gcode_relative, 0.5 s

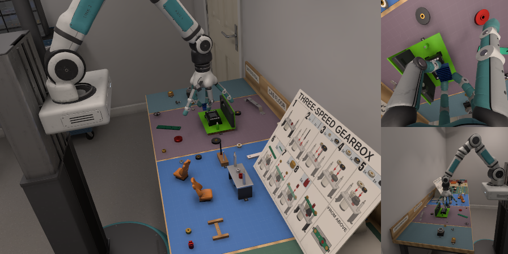R 521 103 102, -1 -1 -100, -22 98 -1, 36, tips 0 -25 147, 103 -34 137, 15 21 147, -16 22 147, -100 -33 139. Base. Camera 313 -1048 709, 10 85 -52, 98 -18 -11

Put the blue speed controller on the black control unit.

G91 G1 X23.4 Y11.6 Z-30.4 A0.0 B0.1 C4.4 S21.3
